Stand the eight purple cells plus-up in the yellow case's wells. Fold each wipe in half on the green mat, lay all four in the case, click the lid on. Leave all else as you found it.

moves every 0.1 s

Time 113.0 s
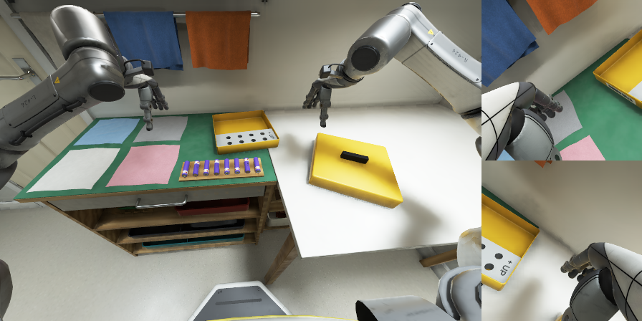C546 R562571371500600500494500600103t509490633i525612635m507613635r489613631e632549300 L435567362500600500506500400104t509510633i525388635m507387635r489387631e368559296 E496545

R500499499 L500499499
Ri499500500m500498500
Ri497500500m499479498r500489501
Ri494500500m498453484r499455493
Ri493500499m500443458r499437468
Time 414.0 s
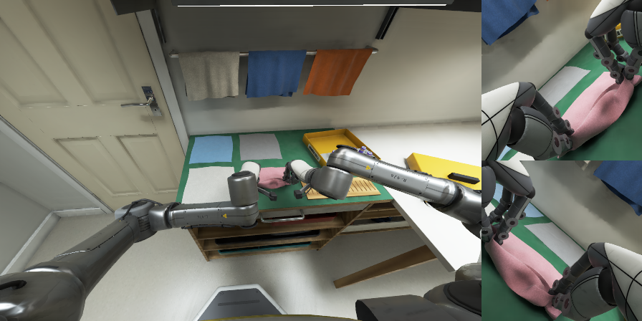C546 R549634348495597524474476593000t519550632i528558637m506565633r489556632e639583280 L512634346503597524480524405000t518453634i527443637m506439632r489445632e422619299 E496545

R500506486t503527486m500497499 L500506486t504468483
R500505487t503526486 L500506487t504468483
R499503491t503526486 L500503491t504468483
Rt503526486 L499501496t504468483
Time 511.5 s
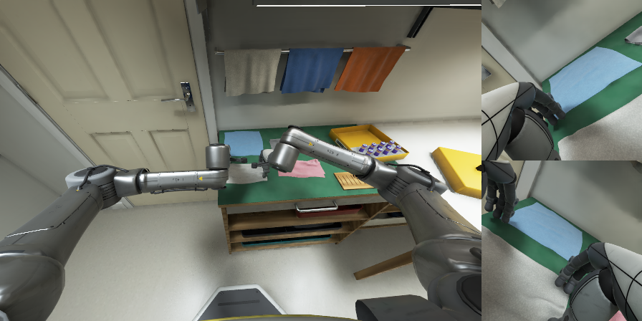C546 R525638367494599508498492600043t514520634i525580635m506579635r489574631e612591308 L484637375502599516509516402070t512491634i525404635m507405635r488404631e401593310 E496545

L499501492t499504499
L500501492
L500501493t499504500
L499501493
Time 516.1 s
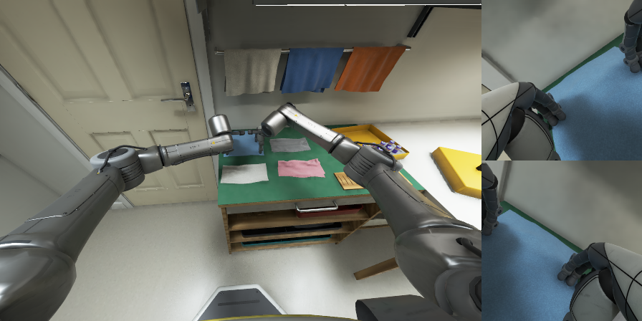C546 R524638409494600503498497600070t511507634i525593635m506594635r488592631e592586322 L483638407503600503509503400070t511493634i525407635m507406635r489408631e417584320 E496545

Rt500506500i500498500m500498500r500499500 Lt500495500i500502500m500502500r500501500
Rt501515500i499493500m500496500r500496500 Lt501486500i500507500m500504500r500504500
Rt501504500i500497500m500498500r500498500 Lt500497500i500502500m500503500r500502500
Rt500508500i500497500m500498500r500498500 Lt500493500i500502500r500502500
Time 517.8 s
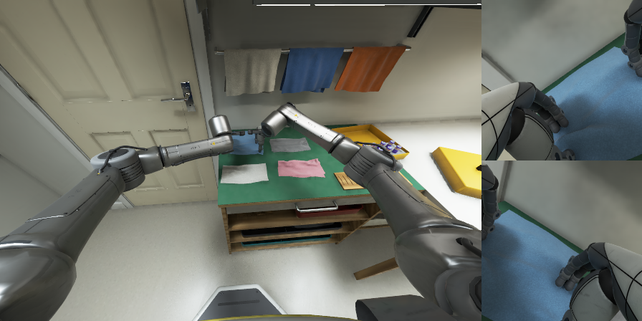C546 R524638409494600503498497600051t513516634i525581635m506585635r489583632e592586322 L483639407503600504509504400037t515472633i525419635m506419635r489417632e417585319 E496545

Rt500501500i500501500m500499500r500500499 Lt498513502
Rt500504500i500499500r500500499 Lt498512501m500499500
Ri500504500m500499500r500502500 L499502498t498513501m500501500
Lt498514501
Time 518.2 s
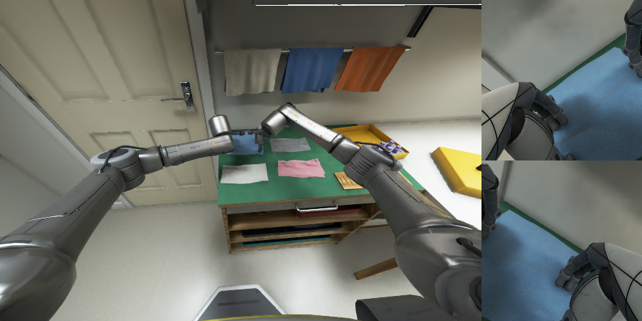C546 R524638409494600502498498600050t513516634i525581635m506583635r489583631e592586322 L483638407503600504509504400043t514477633i525418635m506417636r489417632e417584320 E496545

Rt500503500i500499500r500499500 Lt499507501i500501500m500502500r500502500
Rt501506500i500498500m500497500r500498500 Lt500501501r500504500
Rt501509499i500497500m500498500r500495500 Lt500492499i500505499m500503499r500506500
Rt500502500i500499500m501500500r500499500 Lt501485497i499509498m500505498
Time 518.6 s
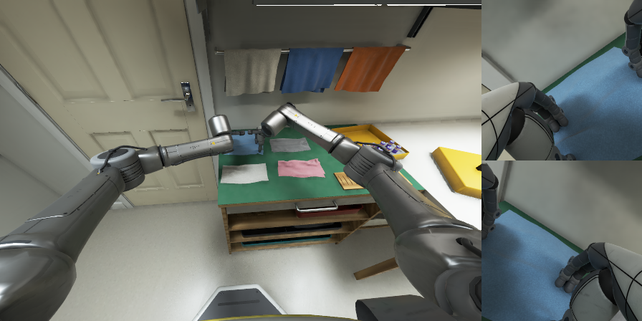C546 R524638409494600502498497600046t513517634i525579635m506581635r489579631e592586323 L483638407503600504509503400039t514475634i525421635m506420635r489422632e417584320 E496545

Rt500506500i500498500m500499500r500499500 Lt500503500i500501500m500501500r500499500
Rt501518497i499492498m500495499r500496500 Lt499506501
Rt501504500i500501500m500499500r500501500 Lt498510502
Rt501509499i500497500m500499500r500499500 Lt498510501
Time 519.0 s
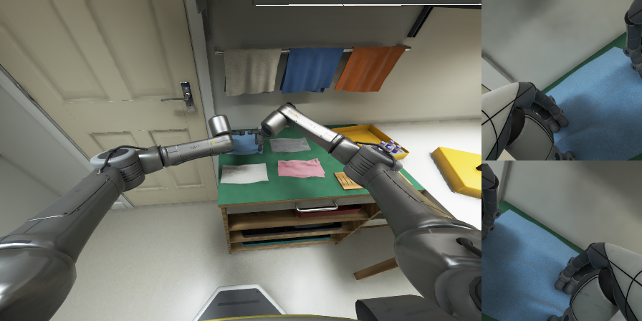C546 R524638409494600502498497600038t514523634i524576635m506579635r489579631e592586322 L483638407503600504509504400036t515473633i525421635m506420635r489420632e417584320 E496545

Rt500498501i501502501m500500501 Lt499506501m500501500r500502500
Rt500502500r500496500 Lt499501501i500501500r500504500
Rt501511498i500496499m500497499r500495500 Lt500491499i500506499m500503499r500505500
Rt500502500i500501500m500499500r500501500 Lt501483496i499510498m500505498
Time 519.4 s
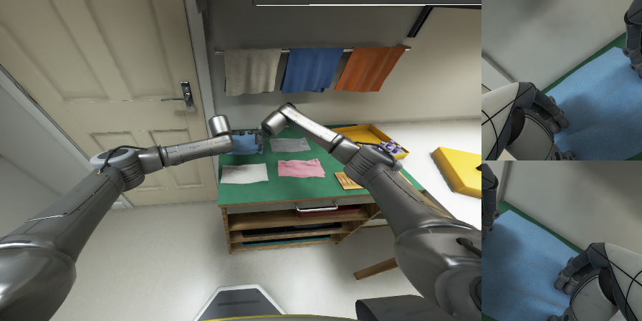C546 R524638409494600503498497600033t515526633i525574635m506577635r489574631e592586323 L483638407503600504509503400031t515471634i525425635m506422635r489424632e417584320 E496545

Lt499504500i500500501m500501500r500499500
Lt498510501
Rt500499501 Lt497515502
Rt500501500i500498500m500497500r500497500 Lt499506502i500501500m500501501r500502500
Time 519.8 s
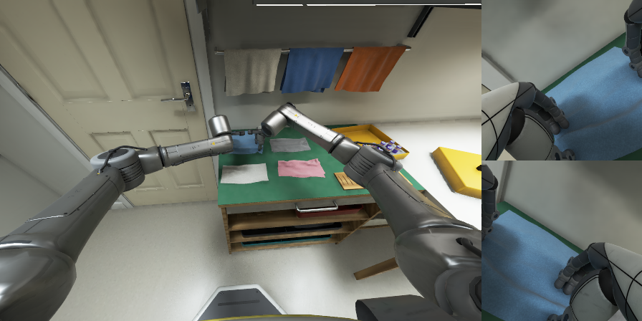C546 R524638409494600503498497600036t514525634i525577635m506577635r489578631e592586322 L483639407503600504509504400031t515471633i525423636m506423635r489423632e417585319 E496545

Rt500505500m500498500r500495500 Lt499499501i500504499m500501500r500505500
Rt501518496i499490498m500495498r500494500 Lt500489498i500509498m500503499r500506500
Rt503529491i498485496m500492497r500496500 Lt501482495i499512497m500506498
Rt499496501i500501501m500498501r500499500 Lt502475491i499514496m500508498r500503500
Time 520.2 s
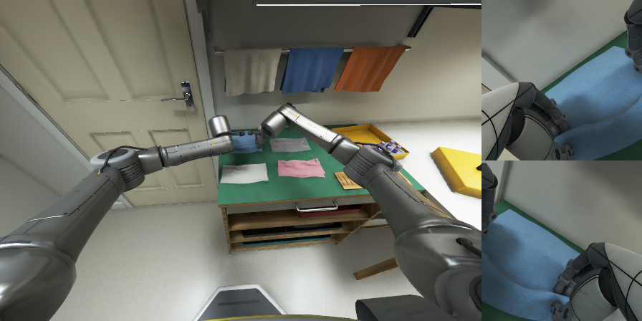C546 R524639409494600503498497600006t518545629i524564633m506571633r489571631e592586322 L483639407503600504509504400010t518458630i524435633m507427634r489429632e417585319 E496545

Rt498491503i501505502m500502502r500499500 Lt501480493i499511497m500507499r500503500
Rt498496502i500501501m500500501r500496500 Lt499493498i500505499r500503500
Rt500508498i499493499m500498500 Lt498500501i500503500r500504500
Rt500505499i500495499m500499500r500496500 Lt498504502i500502500m500501501r500504500
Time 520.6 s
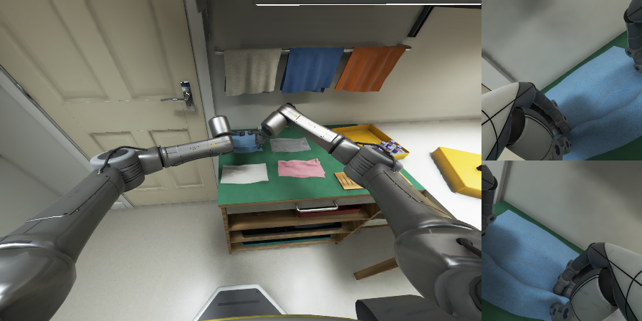C546 R524639409494600503498497600011t517540632i524565634m506570634r489568631e592586322 L483639407503600504509504400001t519452629i524438633m506433633r489433632e417585319 E496545

Rt500508498i500495499m500496499 Lt498504502i500501500m500500501
Rt500506498r500498500 Lt498507503i500498501m500499501r500499500
Rt500513496i499493498m500494499r500498500 Lt498511504i501495503m500499502
Rt501517493i499490496m500493498r500498500 Lt499506502i500496501m500498501r500500499
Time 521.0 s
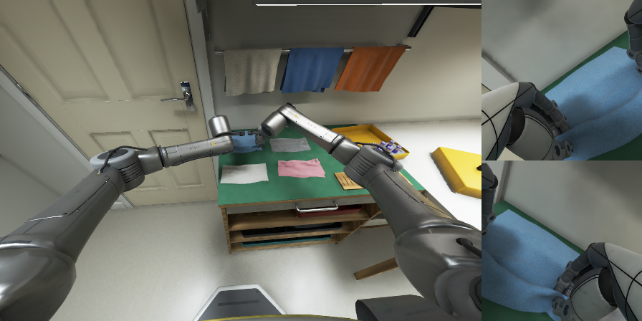C546 R524639409494600503498497600000t518548630i524562633m506566634r489565631e592586322 L483639407503600504509504400008t517459632i525435635m506433634r489434632e417585319 E496545

Rt501517492i499489496m500492498r500498500 Lt500492498i499504499m500502500r500503500
Rt501518491i499487495m500493498r500498500 Lt502479492i498513495m500506498r500504500
Rt501518492i498486495r500498500 Lt503473488i498516494m500508497
Rt501516493r500497500 Lt501480491i499512496
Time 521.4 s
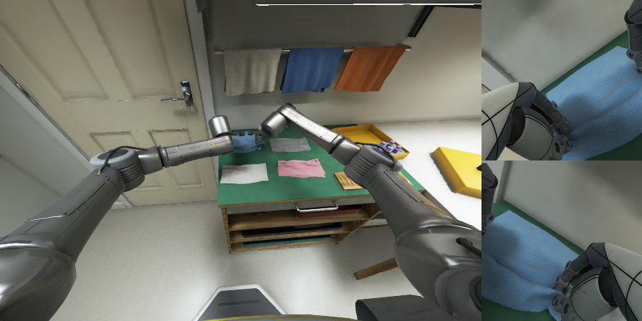C546 R524639409494600503498497600000t519550630i525563634m507561633r489563631e592586322 L483639407503600504509504400000t518452631i524439634m506439632r489438631e417585319 E496545

Rt501518492i497485495m499495499 Lt502479490i498514495m500504499r500501500
Rt501519491i498483494m499494499r500497500 Lt502478489i498515494m500504499r500502500
Rt501520490 Lt502477489i498516494
Rt502521489i497482493m500494498r500498500 Lt502477488m499505498r500502500
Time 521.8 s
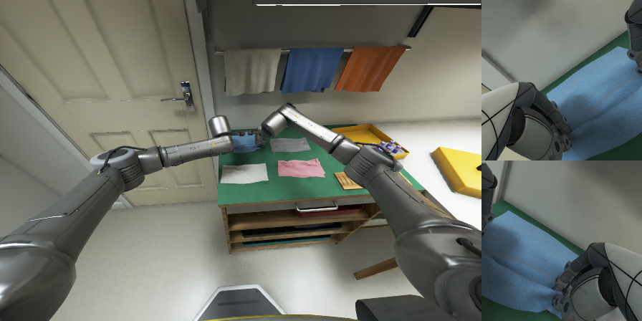C546 R524639409494600503498497600000t519550630i526562635m506559633r489559631e592586322 L483639407503600504509504400000t518452631i524438634m507440633r489440631e417585319 E496545

Rt502521490r500498500 Lt502476488i498517493r500502500
Rt502522490 Lt502476488
Rt502522489i497482492m500494497 Lt502476488
Rt502522488i497481492r500499500 Lt502476488m500505499r500501500
Rt502522488m500493497 Lt502476488
Rt502522488r500499500 Lt502476488
R500499500t502522488 L500499499t502475488i497518493m500505498
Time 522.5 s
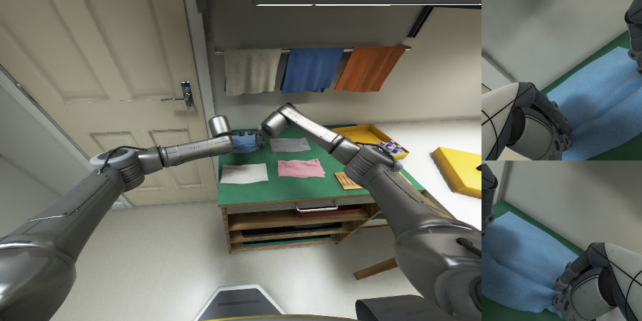C546 R524639409494600503498497600000t519550631i525562635m506559634r489557631e592586322 L483639407503600504509504400000t518451632i525438635m506441633r489442631e417585319 E496545

R500497499t502522488i497480492r500499500 L500498499t502475488
R500495499t502522488 L500496500t502475487r500501500
R500493499t502523488 L500493499t503475486i497519492m500506497
R499490498t502523488 L500490498t503474486r500501500
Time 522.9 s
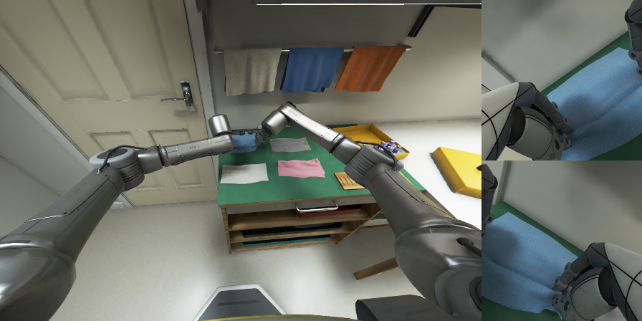C546 R524637409494600503498497600000t519550631i526561636m506559634r489556631e592586322 L483638407503600504509503400000t518451632i524438635m506441633r489443631e416584319 E496545

R499487497t502523488 L500487497t503474486e500491503
R499484496t502523488 L499485496t503475487
R500482493t502523488 L500483493t503475487i498520492
R500481489t502523488 L500481489t503474487
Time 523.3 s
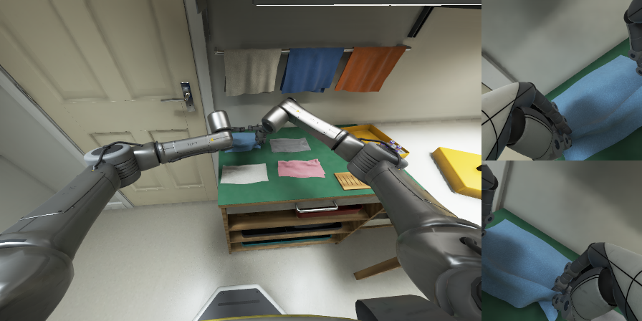C546 R524632407494600503498497600000t519550631i526561636m506559634r489556631e594583322 L483632405503600504509504400000t518451632i524438635m506441633r489443631e415581320 E496545

R501479487t502523488m500492497r500499500 L500479487t503474487
R501479485t502523488 L500478486t503474486r500501500
R501479485t502523488e506496499 L501478485t503474486
R500480485t502524488 L501479484t503474486m500507497
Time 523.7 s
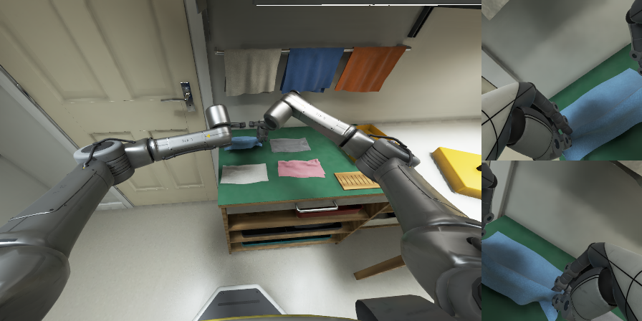C546 R524623402494600504498496600000t519550631i526561636m507559634r489555631e598580321 L484624400503600504509504400000t518451632i525438636m506441633r489444631e411578320 E496545

R500481484t502524488 L501481484499500500500t503474486
R500481483t502524487i496480491 L501481483t503474486
R500481482t502524487 L500482482t503474486e495490501
R501481482t502524487 L500482481t503474486
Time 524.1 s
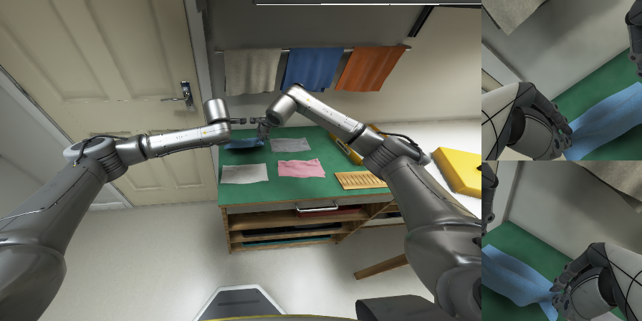C546 R524616395494600503498496600000t519550631i528560636m507559634r489555631e602577321 L484616393503600504509504400000t518451632i525438636m506441634r489444631e408575319 E496545

R501481482t502524488i493481492r500499500 L501482482t503474486
R500482482t502524487m499491496 L501482482t503474486
R501482482t502524487 L501482482t503474486
R501483482t502524487i496479491 L500482482t503474486
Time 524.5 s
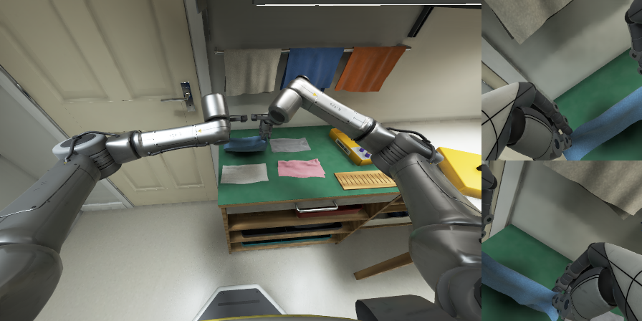C546 R525609388494600504498496600000t519550632i524561636m506558635r489554631e605573320 L484609386503600504509504400000t518451632i525438636m506441634r489444631e405572319 E496545

R500484483t502524487 L500484483t503474486
R500487486t502524487 L500487486t503474486
R500490490t502525487 L501490490t503474486
R500495495t502525487 Lt503474486
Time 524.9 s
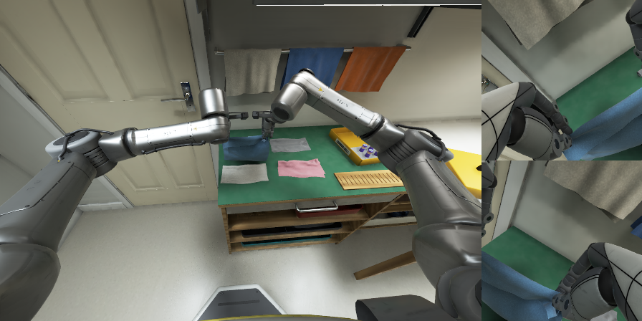C546 R525604383494600503498497600000t519550632i519563636m506557634r489554631e607571319 L485604381503600504509504400000t518451632i525438636m506441634r489444631e404570319 E496545

Rt502525487 L500498498t503474486
Rt502525487 Lt503474486
Rt502525487 Lt503474486
Rt502525487 Lt503474486
Rt503525487 Lt503474486
R499499501t503525487e496505501 L499499502t503474486
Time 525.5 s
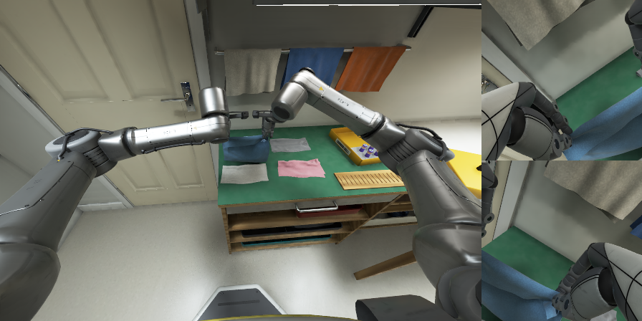C546 R525603383494600503498497600000t519550632i519563636m506557634r489554631e607570319 L485603380503600503509503400000t518451632i525438636m506441634r489444631e404570319 E496545

R499499507t503525487 L499500507t503474486
R499500513t503525487 L499500513t503474486
R498500519t503525487 L498500518t503474486
R498500522t503525487 L498500522t503474486e507495504
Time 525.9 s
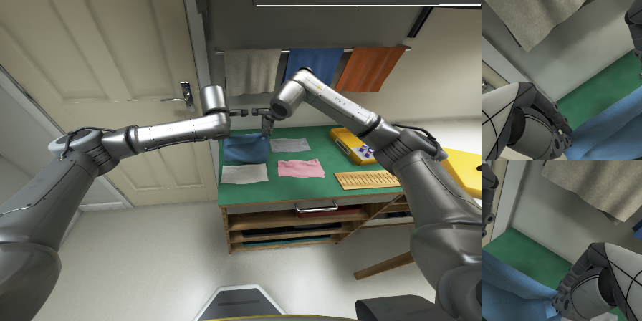C546 R525604388494600503498497600000t519550632i519563636m506557634r489554631e605571321 L485604386503600503509503400000t518451632i525438636m506441634r489444631e405569320 E496545

R498500523t503525487 L498501523t503474486
R498502523t503525487 L498502523t503474486
R498503523t503525487 L498503523t503474486
R499505522t503525487 L498504523t503474486
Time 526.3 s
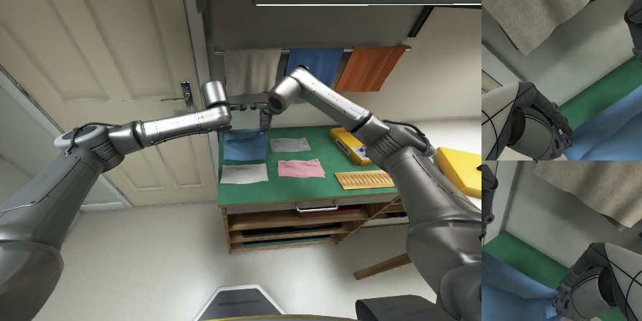C546 R524605398494600502498498600000t519550632i519563636m506557634r489554631e600570323 L484605396503600503509502400000t518451632i525438636m506441634r489444631e409568321 E496545

R498507522t503525487 L498506522t503474486
R499508522t503525487 L498507521t503474486
R498509521t503525487 L498509521t503474486
R498510520t503525487 L498510521t503474486
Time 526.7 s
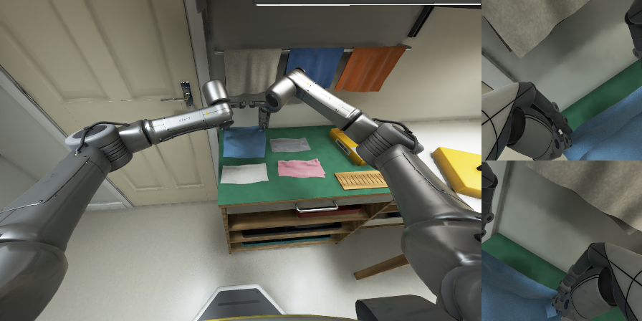C546 R524608407494600502498498600000t519550632i519563636m506557634r489554631e595571325 L483608405503600503509502400000t518451632i525438636m506441634r489444631e413568323 E496545

R498511520t503525487e483508505 L498512520t503474486
R498513519t503525487 L498514518t503474486
R499515517t503525487 L498515517t503474486
R499515516t503525487 L498516516t503474486e514504502
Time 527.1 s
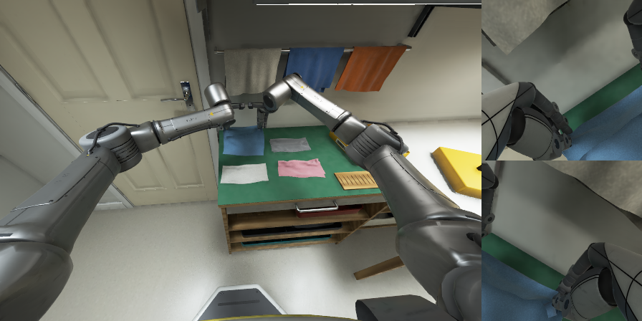C546 R523614416494600502498498600000t519550632i519563636m506557634r489554631e589573327 L483614414503600503509502400000t518451632i525438636m506441634r489444631e419570324 E496545

R499516515t503525487 L499517515t503474486
R499518514t503525487 L499518514t503474486
R499519512t503525487 L499519513t503474486
R499520511t503525487 L499520511t503474486
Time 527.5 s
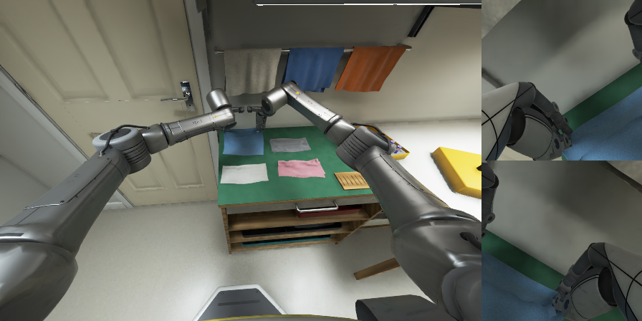C546 R523622422494600502498498600000t519550632i519563636m506557634r489554631e583575328 L482622420503600503509502400000t518451632i525438636m506441634r489444631e425572324 E496545

R498520510t503525487 L499521509t503474486
R499519508t503525487 L498520508t503474486
R499515506t503525487 L499516506t503474486
R500510503t503525487 L499510504t503474486
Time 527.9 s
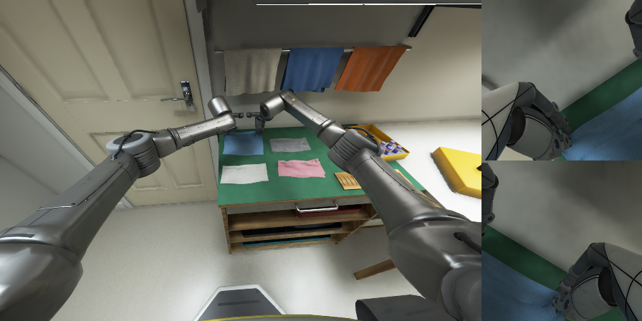C546 R523630426494600502498498600000t519550632i519563636m506557634r489554631e579578329 L482630424503600503509503400000t518451632i525438636m506441634r489444631e430576324 E496545

R499504501t503525487 L500504500t503474486
Rt503525487 Lt503474486
Rt503525487 L499499498t503474486
Rt503525487 Lt503474486
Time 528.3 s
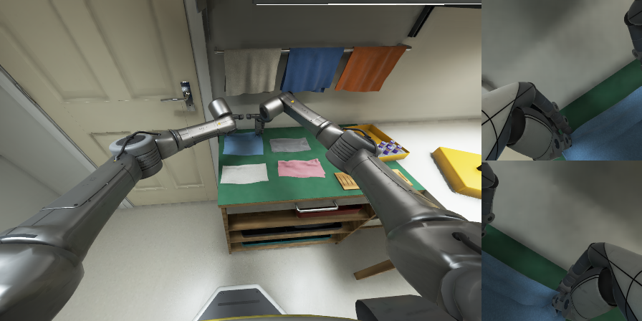C546 R523631427494600503498497600000t519550632i519563636m506557634r489554631e578578329 L482631425503600503509503400000t518451632i525438636m506441634r489444631e431577324 E496545

Rt503525487 Lt503474486
Rt503525487 Lt503474486
R499501499t503525487 L499502500t503474486
R499505499t503525487 L498505501t503474486
R498508499t503525487 L497507502t503474486
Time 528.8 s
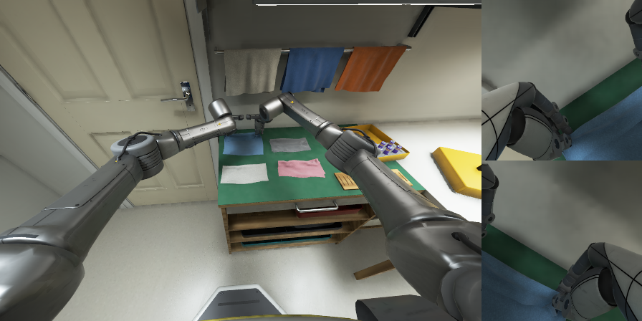C546 R522633427494600503498497600000t519550632i519563636m506557634r489554631e578579329 L482633426503600503509503400000t518451632i525438636m506441634r489444631e432577324 E496545

R499508499t503525487 L497508502t503474486
R499506499t503525487 L498507501t503474486
R499505499t503525487 L499505499t503474486
R499504498t503525487 L499504499t503474486
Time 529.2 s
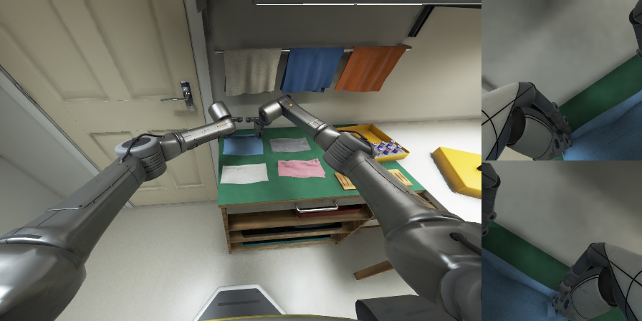C546 R522636428494600503498497600000t519550632i519563636m506557634r489554631e576580329 L481636427503600503509503400000t518451632i525438636m506441634r489444631e433579324 E496545

R499504497t503525487 L498504499t503474486
R500504497t503525487 L498505500t503474486
R499504498t502525487 L498504500t503474486
R500503497t501518491i503480492m500495497r500502500 L499502498t502481490i497516493m500505498r500499500
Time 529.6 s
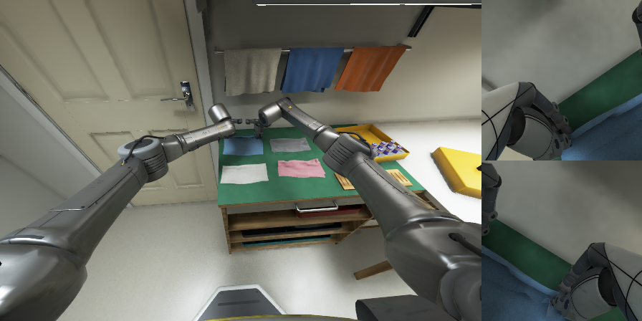C546 R522638427494600503498497600000t519550632i519563636m506557634r489554631e576581328 L481638427503600503509503400000t518451632i525438636m506441634r489444631e434580323 E496545

R500501495t500504498i504487495m501500499r500504500 L499501496t500495498i499508497m500501500r500496500
R500500495t498489502i504498498m501506501r500508500 L499501495501500500500t498509502i500500499m500497502r500493500
R500499495501500500500t498490503i501498499m501503501r500505500 L500500496t498509502i501500500r500495500
R500499495t498487503i501502500m500506502r500506500 L499500496t498513502i500496500m500494501r500494500
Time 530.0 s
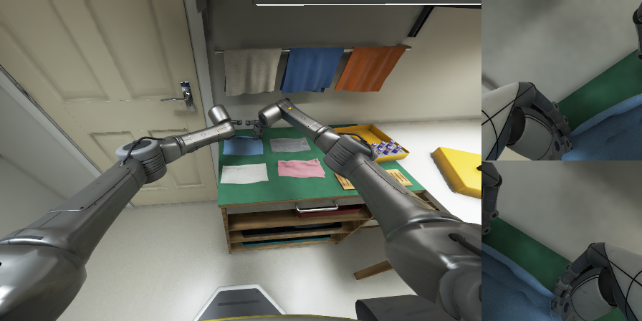C546 R522638426494600504498496600001t518544633i524561635m507561635r489561631e578582328 L481639427503600504509504400001t518456633i525439635m506439635r489438631e433580323 E496545

R500500495t498489502m500503500r500503500 L499500495i500498501m500497501r500499500
R500500495t498486501i501505500m500505500r500506500 L499500495t498513501i500496500m500496500r500496500
R500501495t498490502i500501500m500500499r500501500e498506498 L499501496501500500500i500499500m500499499r500499500
R500501495501500500500t498489501i500503500m500503500r500503500 L500501496t498511501i500496500m500496500r500495500
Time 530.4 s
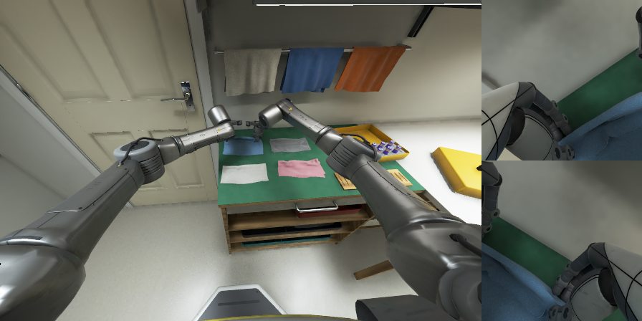C546 R522638425494600504498496600014t516535634i525565635m507566635r489566631e579583327 L481638426503600505509505401015t516466634i525435635m506434635r489434631e431581323 E496545

R500501494t498491501 L500501495m500498500r500497500
R500501494t498487500i500505500m500506500r500506500 L499501495t498511501i500495500m500495500r500495500
R500501495t498491500i500502500m500502500r500502500 L499501495i500498500m500498500r500498500
R500501495t498490500i500504500m500504500r500504500 L499501496t498511501i500495500m500495500r500495500e499498499
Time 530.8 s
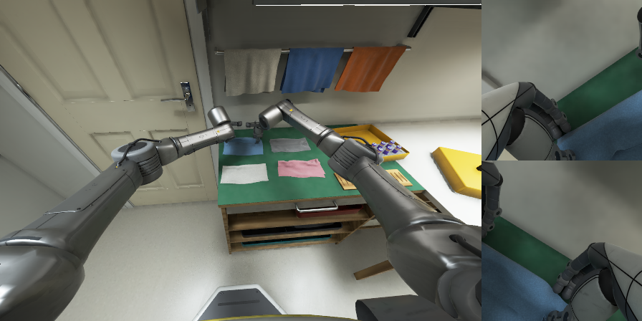C546 R522638423494600505498495600025t515528634i525569636m507570635r489570631e581584327 L481638425503600505509505401025t515472634i525430635m506430635r489430631e430581323 E496545

R500501495i500503500r500503500 L499501496501500500500i500497500m500498500r500498500
R500501495501500500500t498489500i500506500m500506500r500506500 L499501496t498511500i500495500m500495500r500495500
R500501495t499492500i500504500m500503500r500504500 L499502495t499507500i500498500m500498500r500498500
R500501495t498490500i500506500m500505500r500505500 L499502495t498510500i500495500m500495500r500495500
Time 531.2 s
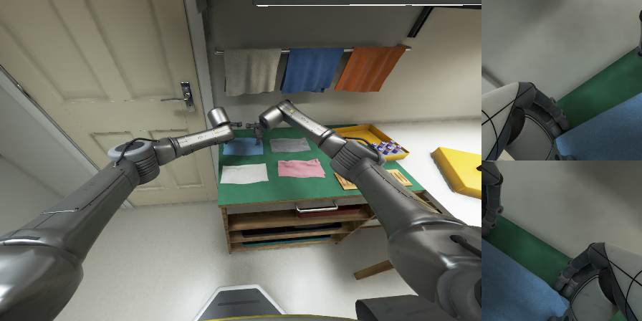C546 R522638422493600506498494600037t514521633i525574635m507575635r489575631e583584326 L480638424503600506509506401036t514478634i525425635m506425635r489425631e428581323 E496545

R500501495 L499501495t499508500i500497500m500497500r500497500
R500500495501500500500t498490500i500506500m500506500r500506500 L499501495501500500500t498510500i500495500m500495500r500495500
R500500494t499493501i500503500m500504500r500504500 Lt499507500i500497500m500497500r500497500
R500500494t499492500i500505500m500506500r500506500 L499501496t499508500i500496500m500495500r500496500
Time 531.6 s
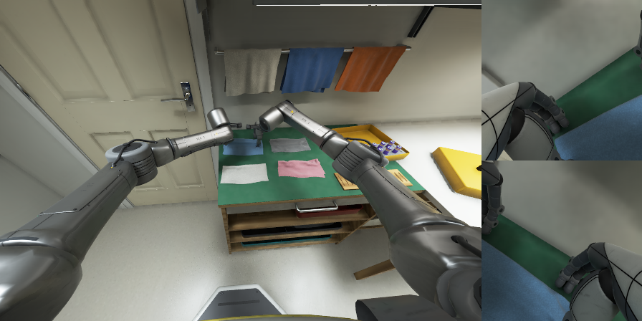C546 R522638420493600506498493600050t513515634i525581636m507581635r489581631e584585325 L480638422503600507509506401046t513483633i525420635m506420635r489420631e426581322 E496545

R500501495t498490500i500507500m500507500r500507500 L499501496i500497500m500497500r500497500
Rt498490500i500507500m500507500r500507500 L499501496501500500500
Rt499492500m500504500r500504500 Lt499504501
Lt500502501
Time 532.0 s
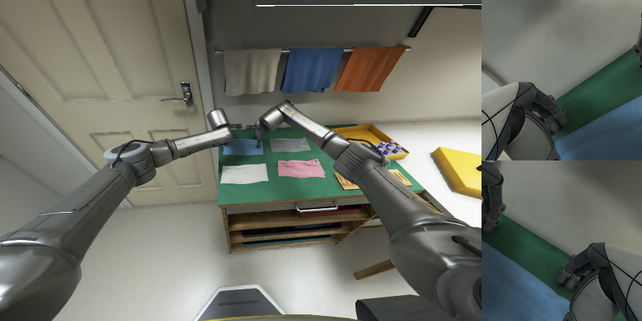C546 R522638419493600506498494600063t512509634i525588636m507588635r489589631e585585325 L480638422503600507509507401052t513486634i525417635m506417635r489417631e425582322 E496545

Rt499496500 Lt500501501
R501501498i500502500m500502500r500502500 Lt500502501i500498500m500498500r500498500
R501501497t500497500 L500502497t500502500
R502501496501500500500i500502500m500502500r500502500 L500502496t500503500i500497500m500497500r500497500
